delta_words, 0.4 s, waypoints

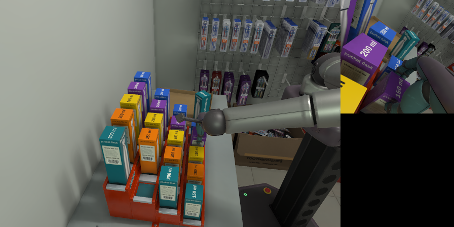R 117 579 668, -9 97 21, 14 -19 97, 48, tips 15 14 125, 23 77 126, 6 77 125, -10 43 56, -22 42 51. Base. Camera 721, 1 59 81, 100 -1 0

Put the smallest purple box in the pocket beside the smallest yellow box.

R left 1 away 3 close 15t501520497i499490499m500490498r500500500l500500500 B499499500
